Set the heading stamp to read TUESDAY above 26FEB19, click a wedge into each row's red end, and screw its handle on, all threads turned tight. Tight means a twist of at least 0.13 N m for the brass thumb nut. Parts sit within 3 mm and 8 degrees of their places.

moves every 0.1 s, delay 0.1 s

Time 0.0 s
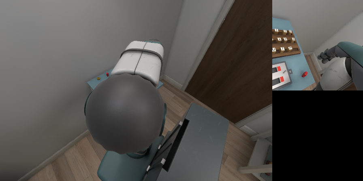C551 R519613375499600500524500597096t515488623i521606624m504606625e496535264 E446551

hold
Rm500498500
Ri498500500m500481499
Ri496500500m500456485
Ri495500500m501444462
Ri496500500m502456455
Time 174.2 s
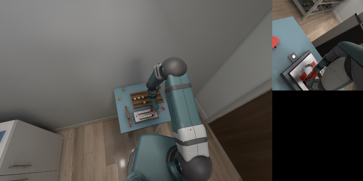C556 R533712341484599504538510408006t516532624i517559625m507545563e535579322 E514556

hold
R499500499500501499500t503515495i502486495
R498500499501501499500t503514496
R497500499501501499500i501487496
R497501499501502499500t502513496
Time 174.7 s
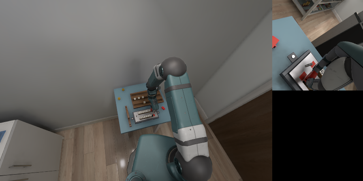C556 R532712341484599505537510408006t517532624i517560625m507545563e534579322 E514556

R498502499501501499500
R499503499
R500504499t501512497
R500506500
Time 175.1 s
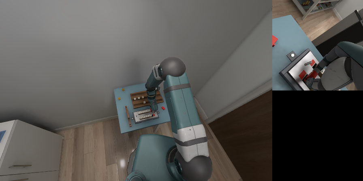C556 R532713340486599506536511407006t517532624i515560626m507545563e533579322 E514556

R500506500
R499506499i502488496
hold
R499501500
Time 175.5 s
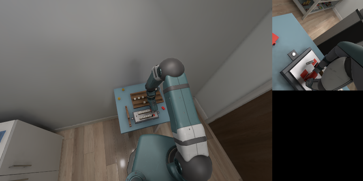C556 R531715340486599506536511407006t517531624i516559625m507545563e533581323 E514556

hold
hold
R500500500500500500500t501510497i501491497
Rt500503499i500497499
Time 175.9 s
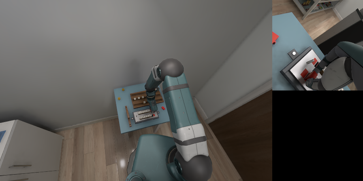C556 R531716340486599506536511407006t517531624i516559625m507545563e533581323 E514556

Rt500499500i500501500
Rt500497500i500503500
Rt500495500i500505500
Rt499488500i499513500m500498503
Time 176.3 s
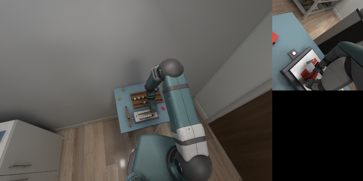C556 R531716340486599506536511407009t517529625i516561626m507545563e533581323 E514556

Rt499492500m500499504
Rt499495500i500508500m499499507
Ri500502500m499500506
Rm499500506
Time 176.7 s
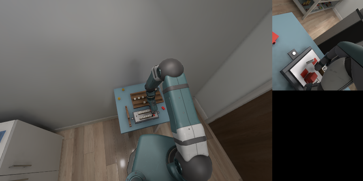C556 R531716340486599506536511407023t516520625i515573626m507544567e533581323 E514556

Rm500500505
hold
Rt499501500
R500499500
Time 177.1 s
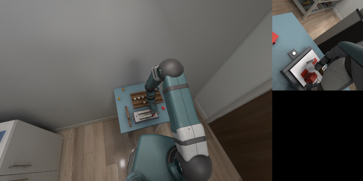C556 R531716340486599506536511407024t516520625i515573626m506544573e533581323 E514556

R500497500
R500492500
R501486500
R502480499502498502500
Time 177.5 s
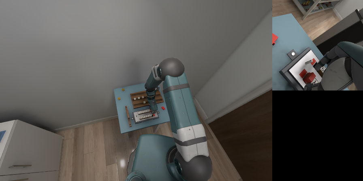C556 R531713340486599506536511407023t515521625i515573626m506544574e533580322 E514556

R505476499505496504500
R510480500511492508500
R515488500518486512500
R520496500524480513500
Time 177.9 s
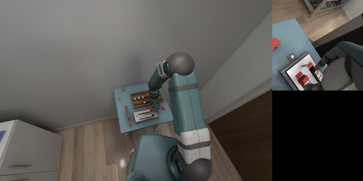C556 R534705341476596517542526413023t515521625i515573626m506544574e536569317 E514556

R523500500529476511500
R524502501532474506500
R523502502533473501500
R523502502533473495500
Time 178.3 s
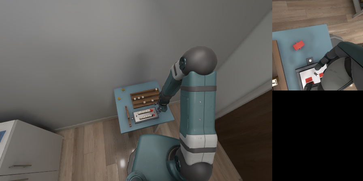C556 R543704342453578541562562452023t515521625i515573626m506544574e546560311 E514556

R523502502533473490500
R524502503533474484500
R524503503532476479500
R523507503531478474500
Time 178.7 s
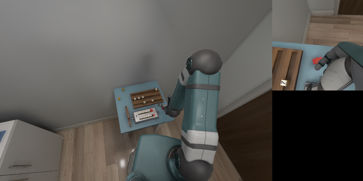C556 R551704344446564555581558511023t515521625i515573626m506544574e555566315 E514556

R521512503529481471500
R518519502524485472500
R514525501519490476500
R508527500512494484500
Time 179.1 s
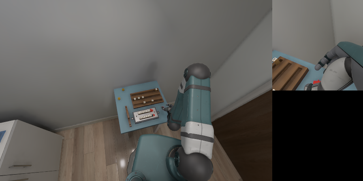C556 R560709345456562565587512548023t515521625i515573626m506544574e565590326 E514556

R505525500507497491500
R502519500
R501512500
hold
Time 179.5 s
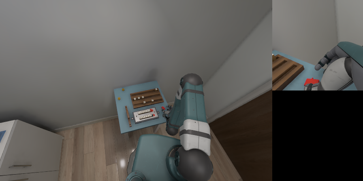C556 R562719346460561569586497552023t515521625i515573626m506544574e568610330 E514556

hold
R500500500500500500500
hold
R500501500t500505500i500494500
R500504499502501501500
R500508499504502502500t500505500i500494500
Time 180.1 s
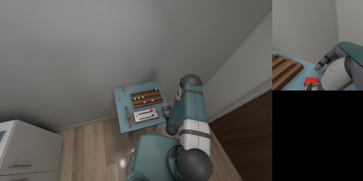C556 R562720346460560569586497551020t515523625i515571626m506544574e568611330 E514556

R500511499505502503500t500505500i500493500
R500511499505502504500t500504500i500494500
R500508499504502503500t500505500i500493500
Rt500504500i501493500
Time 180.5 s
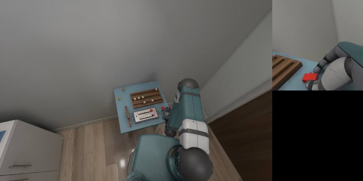C556 R562724345460553575587498549010t515529625i515563626m506544574e568619330 E514556

Rt500505500i501493500
Rt499501499i500497499
Rt500507498i501493497m500500499
R500499500t501513496i502487495m500500497
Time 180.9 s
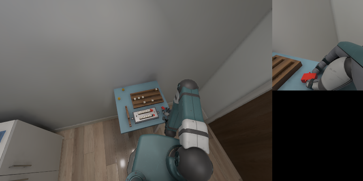C556 R562724345460552575587498548007t516530625i515560626m506544574e568621330 E514556

R500494500t501517495i503484494
R500488500t501512497i502490497m500500497
R500478500t500507498i501494498m500500497
R498470499499499498500m500500497
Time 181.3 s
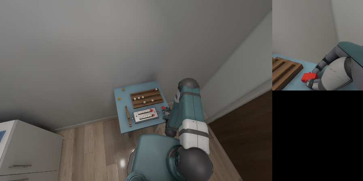C556 R562720345460552575587498548005t516531624i516559625m506544571e568618330 E514556

R493465497496494492500m500500497
R487466495491489485500t501509497i501492497m500500497
R479473492486481476500t501511497i501490497m500500497
R473481490483473469500t502512496i502489496m500500497
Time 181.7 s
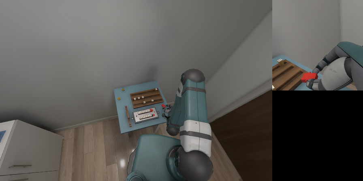C556 R558707343461566565580489559006t515531624i516559625m506544567e565601329 E514556

R468489491482466465500t502514496i502487496m500500497
R465495495482462463500t502515496i503486495m500500497
R464498496484459464500i502485495m500501498
R465499494486459467500t501515495
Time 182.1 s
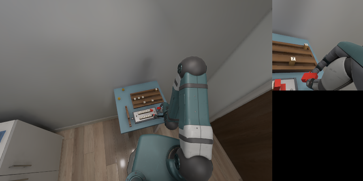C556 R546704339481594528531479593005t516532624i516559626m506544564e554579323 E514556

R471503490490465474500
R478508487493474482500
R487513486496485491500
R495515487498494496500t501512496i502487495
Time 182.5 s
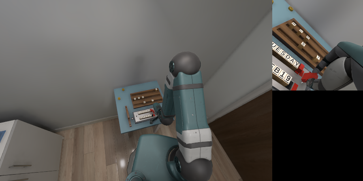C556 R537706333506599512481489598005t516532624i516559626m506545563e542570318 E514556

R499515492t501507498i502491497
R499512497t501506499i501493498
R499506500500500501500
hold
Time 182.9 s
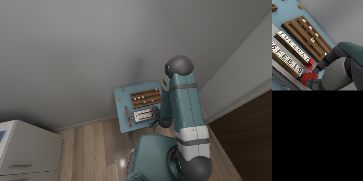C556 R536712330507599511478491597007t516531624i516559626m506545563e540577322 E514556

R500500500
hold
R500500500500500500500
R500501501498500500500t500506498i501494498m500499501
R499502501497500500500i501495499m500499502
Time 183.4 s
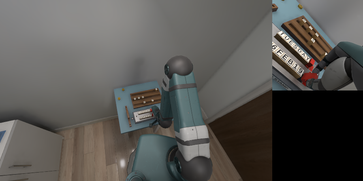C556 R536712330507599511478491597007t516531624i516559626m506545563e540577322 E514556

R498503501t500505499m500499503
R497504500499499500500t500504499i500496499
R497503499m500500502
R496502499500499500500m500500502
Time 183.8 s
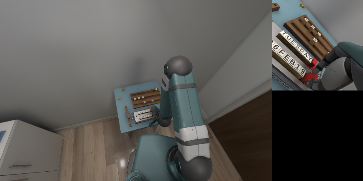C556 R535713331507599508477494597006t516531624i516560626m507544566e539577322 E514556

R496502499500499500500
R496502499500499500500t501504499
R497502499500499500500
R497503499500499500500
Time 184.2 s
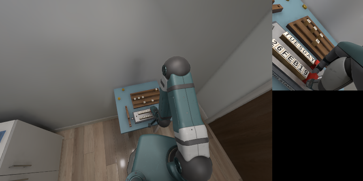C556 R533714330506599508476494597006t516531624i516560626m507544567e537578322 E514556

R498503499500499500500
R499503499
hold
hold
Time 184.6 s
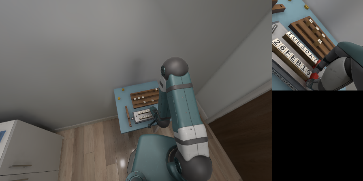C556 R533716330506599508475494597006t516531624i515560626m507544567e537580323 E514556

hold
Rt500502499i500498499
R500500500t501500500i500499500
Rt500498500i500502500
Rt500496500i499504500
Rt499494500i499508499m500500502
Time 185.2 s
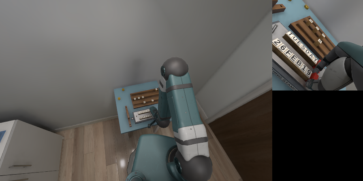C556 R533716330506599508475494597008t516530624i515561626m507544567e537580323 E514556

Rt499496500
Rt499500500i500504500m500500502
Rm500500502
Rm500500502
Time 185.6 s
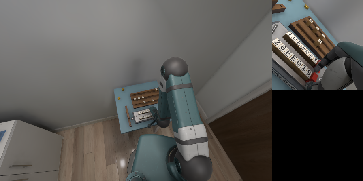C556 R533716330506599508475494597016t515525624i515568625m507544569e536580323 E514556

Ri500499500m500500502
R500499500m500500502
R500498500m500500502
R500495500m499500502
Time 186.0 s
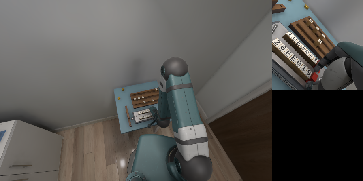C556 R533715330506599508475494597014t515527624i515568626m507544571e537580323 E514556

R500490500
R501485501499502501500m500500502
R502481503496507504500
R503483507494513508500m500500501
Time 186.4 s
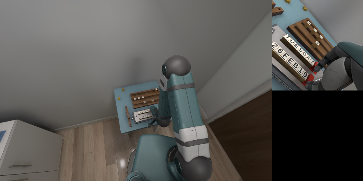C556 R533712330506600508476494597014t515527624i515567626m506544573e537575320 E514556

R505491509492518511500
R505500509492518510500
R504506507494514508500
R503507504496508504500
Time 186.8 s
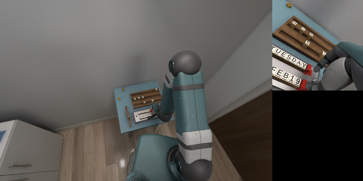C556 R534707333493600497498502600014t515527624i515567626m506544574e540567316 E514556

R502506502498503502500
R501504500
R500502499500500500500
hold
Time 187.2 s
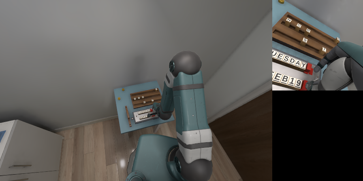C556 R534710334488599494506506600014t515527624i515567626m506544574e541569317 E514556

hold
R501502500t500504500i500494500
R501504500
R500508500t500504500i500494500
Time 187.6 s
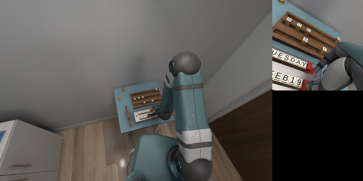C556 R534711334489599494506506600011t515528624i515565626m506544574e541569318 E514556

R500510501t500504500i501496500
R500512500t500504500
R500513500t500501500i500497499
R500515500t500505499i501493498m500500498
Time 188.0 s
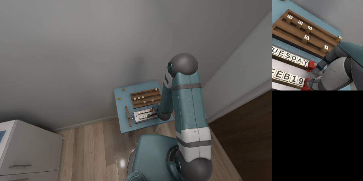C556 R534713334489599494506506600005t516532624i516560626m506544574e541572320 E514556

R500516501t500506498i501492497m500500497
R500515501m500500497
R499512502m500500497
R499504503i500499500m500500497
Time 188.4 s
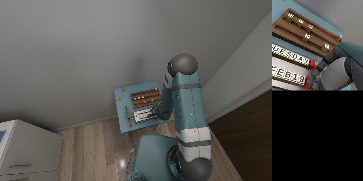C556 R534714334489599493506508600000t516535622i517552623m506544571e541573321 E514556

R499497503t500504500m500500497
R500493502m500500497
R500491499t500502500m500500497
R500494499m500500497
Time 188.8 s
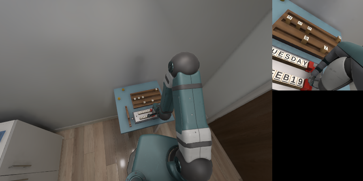C556 R534712334489599494506507600000t516538622i517552623m506544568e541571318 E514556

Rt500498501i499508502m500500507
hold
Rt499497502m500500507
hold
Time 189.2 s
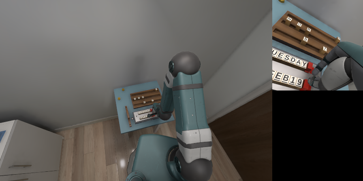C556 R534711334489599494506506600000t516536623i516558625m506544573e541570318 E514556

R500499500
R500497502
R498497508
R496498515500499500500
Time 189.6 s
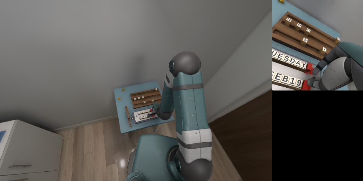C556 R534710335489599495506506600002t515535624i516559625m506544574e541569317 E514556

R495500521
R494501523500499500500
R496503517
R498506508
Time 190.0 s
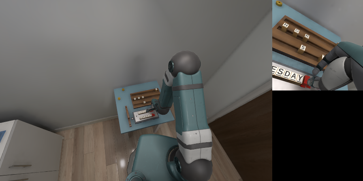C556 R532710343489599494504506600002t515535624i516559625m506544574e540568317 E514556

R499507503
R500507501
R500509500
R500510499
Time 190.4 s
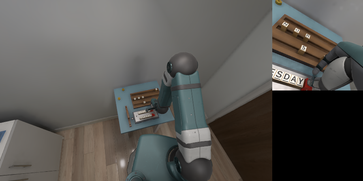C556 R532713345489599495504506600002t515535624i516559625m506544574e540571319 E514556

R500513499t500499500
R500516500
R500516500t501498501
Rt501497501
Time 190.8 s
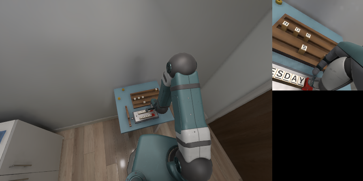C556 R531714346488599494504506600001t515536623i516559625m506544574e540572320 E514556

R500511501t501497502
R500505501t501496502
R500493500
R500481499
